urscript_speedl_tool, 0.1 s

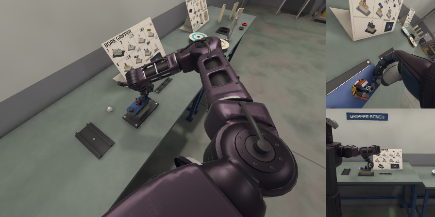R -98 517 437, -3 99 -10, 28 10 95, 20, tips 13 21 105, 21 53 105, 5 54 105, -8 34 48, -18 34 44. Base. Camera 616, 0 83 56, 100 0 0

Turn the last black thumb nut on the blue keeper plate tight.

speedl(in_tool([0.000, 0.000, 0.000, 0.00, 0.00, 0.00]), a=5)
rq_move(237)
set_thumb([-0.015, -0.081, 0.030])
set_index([0.020, 0.040, 0.020])
set_middle([0.000, 0.039, 0.019])
set_ring([-0.009, -0.010, 0.008])
set_little([0.000, 0.000, 0.000])
set_base([0.000, 0.000, 0.00])
